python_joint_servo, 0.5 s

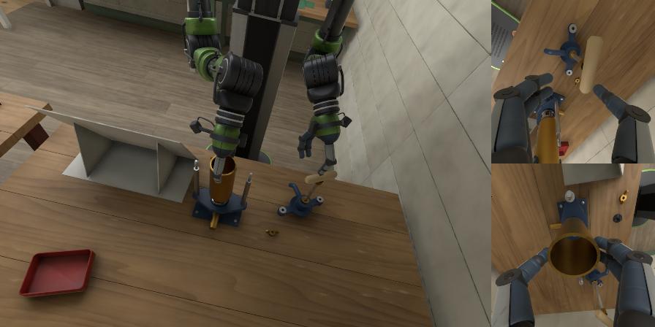R joints -30 14 103 -20 -82 -151, 540 0 244, -1 0 -100, -100 4 1, 61, tips 0 -40 145, 12 38 146, -12 39 147. L joints -9 -13 130 -32 -74 -144, 453 240 251, 19 11 -98, 84 50 22, 60, tips 0 39 145, 12 -38 146, -12 -38 147. Torso joints 724. Base. Camera 903 57 742, -62 0 -79, -18 97 14
right.servo_j([-0.523, 0.236, 1.798, -0.353, -1.429, -2.640])
right.gripper.move(0.061)
right.move_thumb(0.000, -0.040, 0.145)
right.move_index(0.012, 0.038, 0.146)
right.move_middle(-0.012, 0.039, 0.147)
left.servo_j([-0.151, -0.235, 2.277, -0.553, -1.291, -2.506])
left.gripper.move(0.060)
left.move_thumb(0.000, 0.039, 0.145)
left.move_index(0.012, -0.038, 0.146)
left.move_middle(-0.012, -0.038, 0.147)
torso.move(0.724)
base.move(0.000, 0.000, 0.000)

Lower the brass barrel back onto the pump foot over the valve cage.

right.servo_j([-0.528, 0.224, 1.802, -0.354, -1.426, -2.633])
right.gripper.move(0.046)
right.move_thumb(0.000, -0.013, 0.139)
right.move_index(0.012, 0.016, 0.142)
right.move_middle(-0.012, 0.016, 0.142)
left.servo_j([-0.048, -0.218, 2.275, -0.500, -1.227, -2.594])
left.gripper.move(0.061)
left.move_thumb(0.000, 0.040, 0.145)
left.move_index(0.012, -0.039, 0.146)
left.move_middle(-0.012, -0.039, 0.147)
